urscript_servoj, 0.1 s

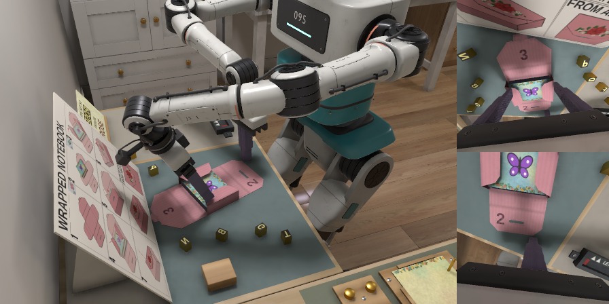R joints 86 5 -100 103 -91 81 -89, 314 41 13, -9 -1 -100, 12 -99 0, 0. L joints 91 9 -109 46 121 -96 41, 500 104 46, -42 -4 -91, 12 -99 -1, 111. Torso joints 317. Base. Camera 787 789 721, -38 -69 -62, -88 48 0
servoj([1.5058, 0.0954, -1.7378, 1.7946, -1.5829, 1.4179, -1.5615]) # right
rq_move(255) # right
servoj([1.5905, 0.1521, -1.9088, 0.7992, 2.1098, -1.6829, 0.7209]) # left
rq_move(35) # left
set_torso([0.317])
set_base([0.000, 0.000, 0.0000])

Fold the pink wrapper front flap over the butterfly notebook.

servoj([1.5050, 0.0926, -1.7376, 1.7834, -1.5827, 1.4174, -1.5714]) # right
servoj([1.5843, 0.1443, -1.9183, 0.7972, 2.1006, -1.6815, 0.7332]) # left
